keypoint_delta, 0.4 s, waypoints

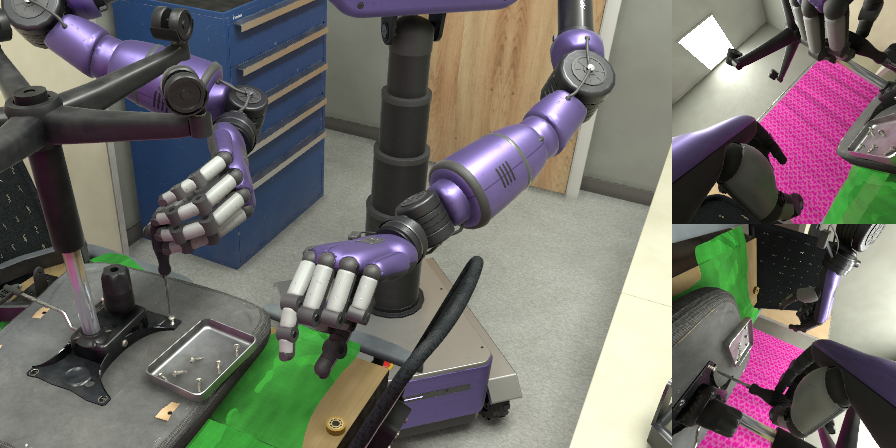R -278 680 1079, -72 27 -64, 66 -4 -75, 26, tips 27 55 218, 37 107 219, 7 107 219, -21 102 213, -48 106 191. L -25 759 867, -33 66 -68, 53 72 44, 45, tips 27 -33 218, 27 -131 220, 11 -76 130, -17 -70 116, -37 -68 104. Camera 1605, 1 52 86, 100 -2 0

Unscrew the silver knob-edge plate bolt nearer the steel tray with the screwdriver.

R518502477485499536454500551t504527492i499480493m500492497 L500500499501501500501501500t500500500i500500500m500500500r500499500l500500500
